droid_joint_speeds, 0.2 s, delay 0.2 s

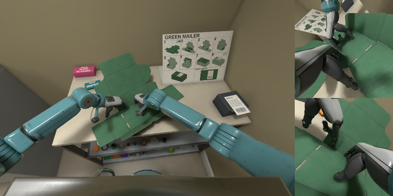R joints 39 7 -60 77 21 -54 33, 477 46 18, -7 12 -99, 89 46 -1, 47, tips 14 7 126, 15 95 126, 6 44 72. L joints 30 38 -47 96 52 -52 -21, 456 165 34, 6 6 -100, -56 83 2, 66, tips 15 12 123, 16 -95 126, 6 -44 74. Torso joints 378. Base. Head 0 54. Camera 118 0 624, 58 0 -81, 0 -100 0

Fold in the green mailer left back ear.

[0.00, 0.00, 0.00, 0.00, 0.00, 0.00, 0.00, 0.38, 0.000, 0.000, 0.000, 0.000, 0.000, 0.000, 0.000, 0.000, 0.000, -0.20, 0.21, 0.21, 0.18, 0.33, -0.06, 0.38, 0.30, 0.000, 0.000, 0.000, 0.000, 0.000, 0.000, 0.000, 0.000, 0.000, 0.000, 0.000, 0.000, 0.00, 0.00, 0.00]
